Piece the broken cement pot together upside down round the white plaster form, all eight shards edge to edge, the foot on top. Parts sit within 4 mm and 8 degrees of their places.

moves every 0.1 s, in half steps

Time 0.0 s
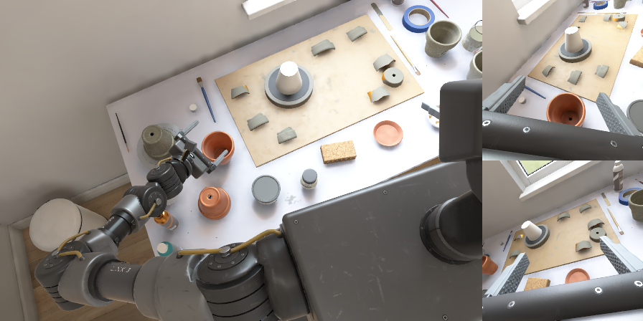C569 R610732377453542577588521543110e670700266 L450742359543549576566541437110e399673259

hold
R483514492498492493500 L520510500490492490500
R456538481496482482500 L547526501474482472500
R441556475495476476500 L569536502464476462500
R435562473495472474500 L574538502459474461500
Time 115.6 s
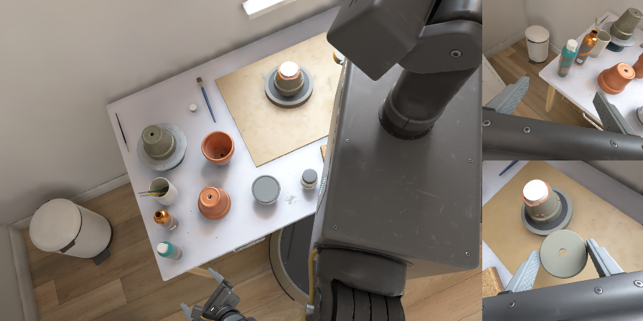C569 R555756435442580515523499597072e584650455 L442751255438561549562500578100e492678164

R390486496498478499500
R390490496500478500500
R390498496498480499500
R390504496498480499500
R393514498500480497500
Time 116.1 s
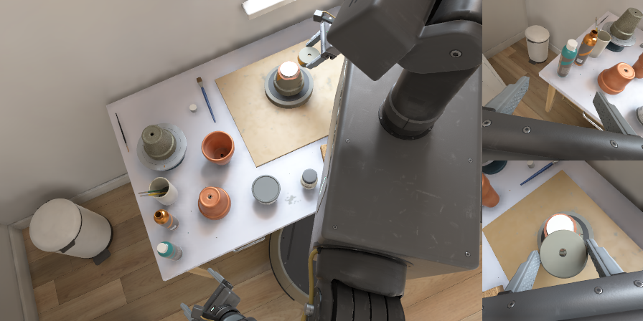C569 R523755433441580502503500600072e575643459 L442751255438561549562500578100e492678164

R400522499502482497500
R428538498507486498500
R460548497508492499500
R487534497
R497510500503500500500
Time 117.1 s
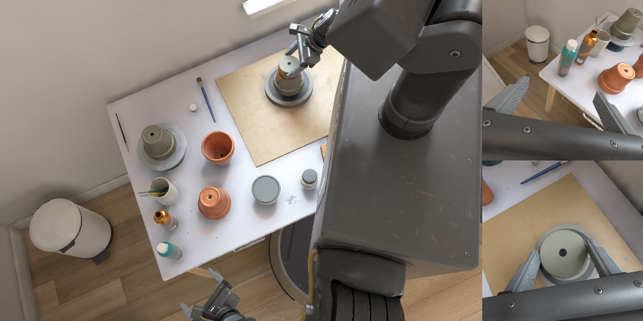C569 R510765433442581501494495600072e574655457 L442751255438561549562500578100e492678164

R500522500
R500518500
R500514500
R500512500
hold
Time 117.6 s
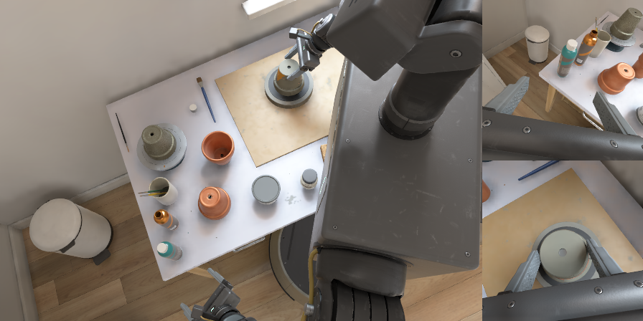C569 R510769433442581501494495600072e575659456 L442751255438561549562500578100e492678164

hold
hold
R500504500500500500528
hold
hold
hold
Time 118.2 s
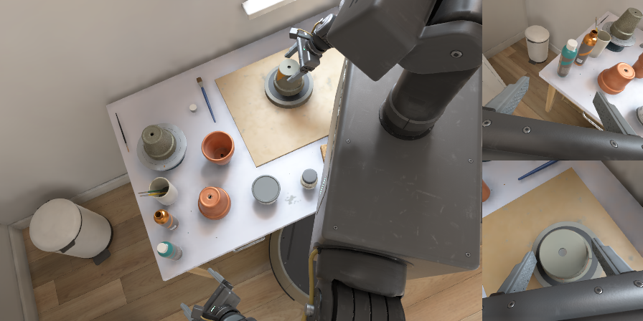C569 R510770433442581501494495600094e575659456 L442751255438561549562500578100e492678164

hold
hold
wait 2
R501496498
R506476499
R510452500
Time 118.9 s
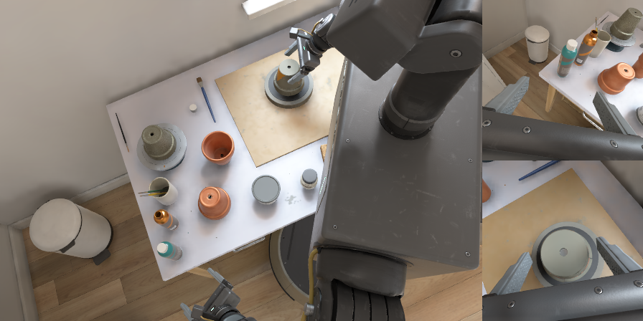C569 R510768433442581501494495600100e575658456 L442751255438561549562500578100e492678164

R520432500
R528424499
R536418500
R541414499
R544412499
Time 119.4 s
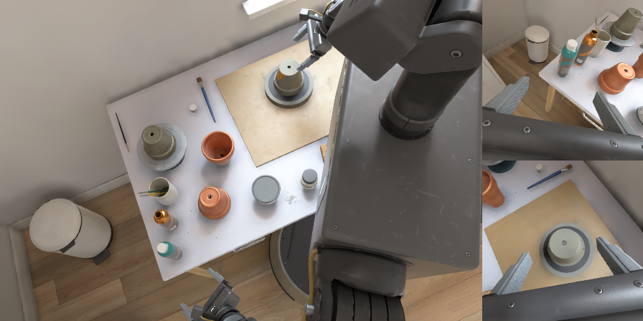C569 R518748433442581501495495600100e571636461 L442751255438561549562500578100e492678164

R541418499
R524448501
hold
R500498500
hold
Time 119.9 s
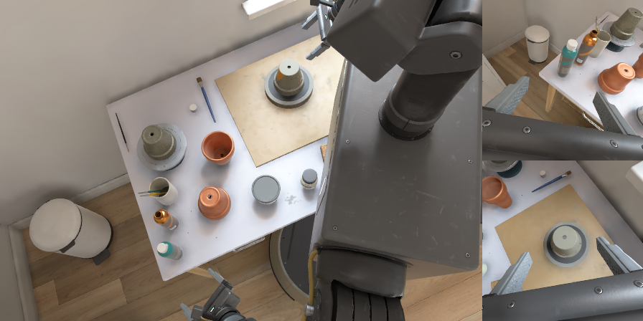C569 R523736433442581501495495600100e566625461 L442751255438561549562500578100e492678164

R502500501
hold
hold
hold
hold
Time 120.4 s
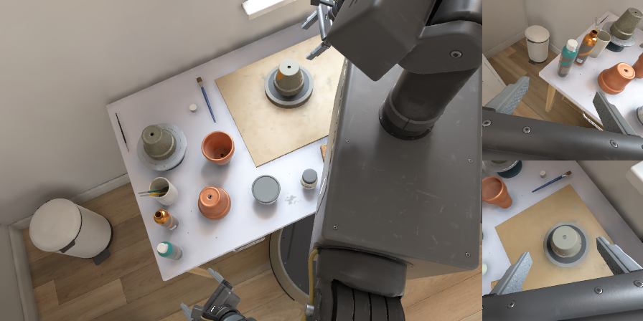C569 R524736433442581501494495600100e566625461 L442751255438561549562500578100e492678164

hold
hold
hold
hold
hold
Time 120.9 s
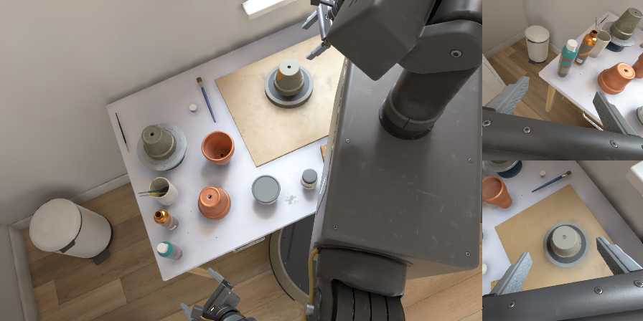C569 R524736433442581501494495600100e566625461 L442751255438561549562500578100e492678164

hold
hold
hold
hold
hold
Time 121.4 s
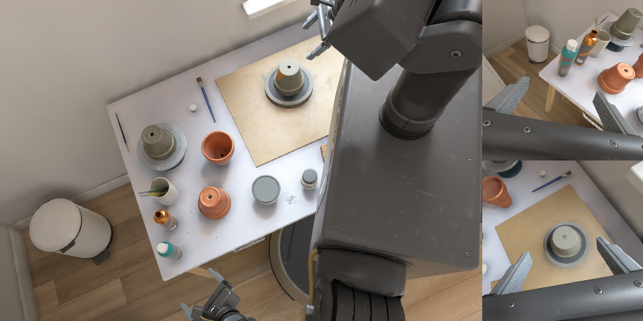C569 R524736433442581501494495600100e566625461 L442751255438561549562500578100e492678164

done
